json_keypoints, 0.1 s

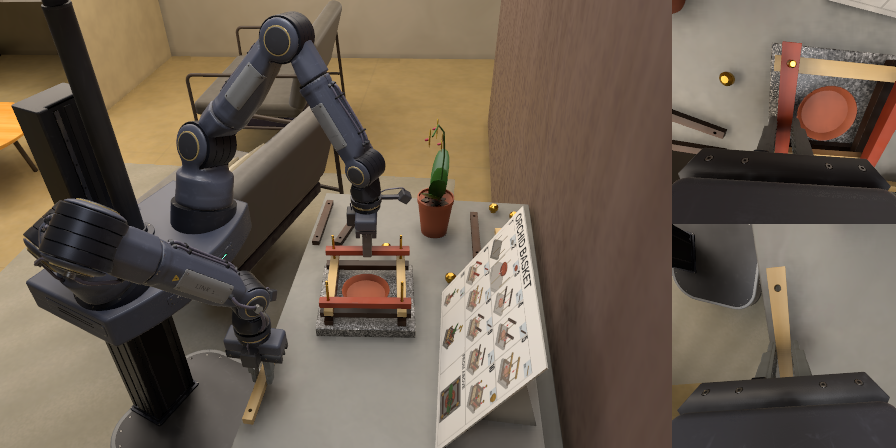R 418 -121 39, 0 0 -100, 94 33 0, 19. L 455 263 102, -1 0 -100, 44 -90 0, 19. Base. Camera 955 -640 937, -44 68 -59, 86 50 -6
{"right": {"points": [417.7, -121.2, 158.9, 399.3, -127.9, 38.9, 435.9, -115.0, 38.8]}, "left": {"points": [455.6, 263.3, 221.8, 463.4, 245.9, 101.7, 446.4, 280.8, 101.8]}, "base": [0.0, 0.0, 0.000]}

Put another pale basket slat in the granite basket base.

{"right": {"points": [419.1, -106.8, 196.3, 409.4, -110.4, 76.3, 428.2, -103.7, 76.2]}, "left": {"points": [453.6, 263.6, 207.1, 466.1, 239.3, 87.2, 442.5, 287.8, 87.1]}, "base": [0.0, 0.1, 0.000]}
